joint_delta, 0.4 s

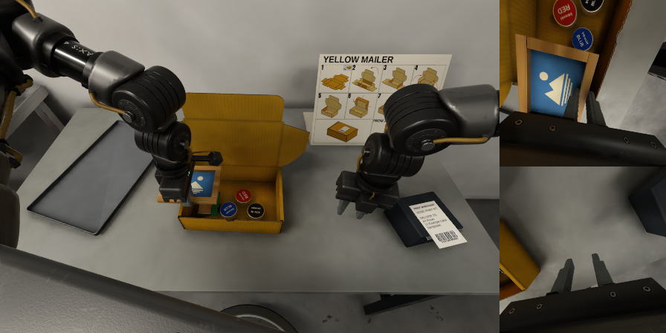R joints 102 22 -112 119 -70 2 6, 439 -154 108, 0 0 -100, -1 -100 0, 35. L joints 106 36 -117 138 -69 -3 -68, 370 242 116, -1 0 -100, -97 -22 1, 14. Torso joints 706. Base. Head 14 52. Camera 123 19 615, 60 15 -78, 25 -97 0

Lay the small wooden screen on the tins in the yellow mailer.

R501500500501500500501500 L480333538407514523572486 B500500500
